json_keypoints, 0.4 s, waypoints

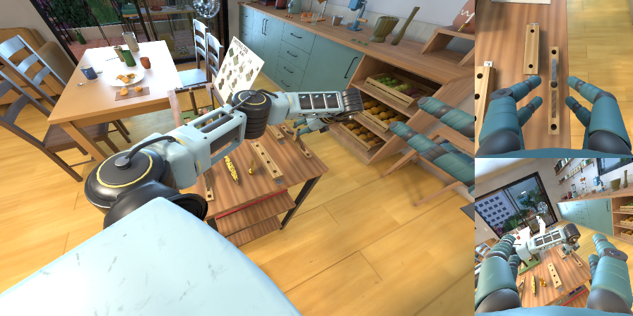R 439 4 386, 58 81 -7, 73 -56 -38, 112, tips 19 -66 131, 19 66 131, -19 66 131, -19 -66 131. L 659 284 93, 17 52 -84, 95 -32 0, 37, tips 18 27 131, 19 -26 131, -19 -26 131, -19 27 131. Base. Head 49 50. Camera 104 58 540, 42 49 -77, 76 -65 0
{"right": {"points": [369.7, -93.3, 394.9, 391.1, 40.9, 411.5, 487.8, -33.0, 361.2], "thumb": [18.6, -65.8, 131.2], "index": [18.6, 65.7, 131.2], "middle": [-18.6, 65.7, 131.2], "ring": [-18.6, -65.7, 131.2]}, "left": {"points": [638.1, 222.3, 193.8, 685.6, 275.2, 93.1, 632.0, 293.6, 93.4], "thumb": [18.4, 26.5, 131.0], "index": [18.6, -26.3, 131.4], "middle": [-18.6, -26.2, 130.8], "ring": [-18.6, 26.7, 131.5]}, "base": [0.0, 0.0, 0.000], "head": [0.861, 0.874]}

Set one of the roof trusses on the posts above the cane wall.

{"right": {"points": [369.9, -93.4, 394.8, 391.3, 40.8, 411.4, 488.1, -33.1, 361.1]}, "left": {"points": [637.9, 222.5, 151.3, 684.8, 275.3, 50.6, 633.2, 292.9, 50.5], "thumb": [18.4, 23.5, 131.0], "index": [18.6, -22.9, 131.4], "middle": [-18.6, -23.8, 130.8], "ring": [-18.6, 23.2, 131.4]}}
